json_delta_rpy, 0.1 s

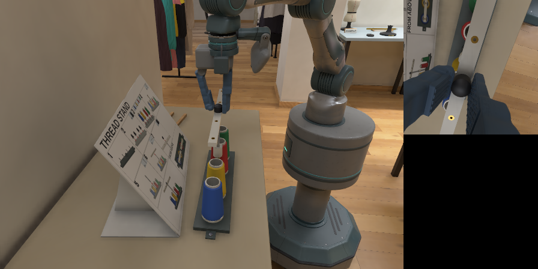R 426 508 259, -2 -1 -100, -100 -1 2, 20. Base. Camera 378 1143 558, 14 -85 -51, -99 -15 -2

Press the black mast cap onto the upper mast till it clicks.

{"arm": {"position": {"x": -0.5, "y": -0.5, "z": 0.2}, "grip": 0.00}}
